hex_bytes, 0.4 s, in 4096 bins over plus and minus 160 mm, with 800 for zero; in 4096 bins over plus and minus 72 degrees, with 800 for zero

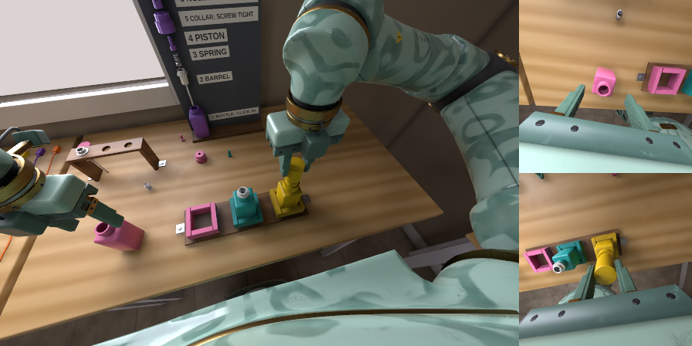R 70 275 205, 0 100 -1, 96 0 26, 34. L -305 312 106, 0 100 1, 100 0 8, 72. Base. Camera 444, 0 82 57, 100 0 0

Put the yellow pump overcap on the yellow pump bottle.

801805908800800800FFF800800800800800800590800800800
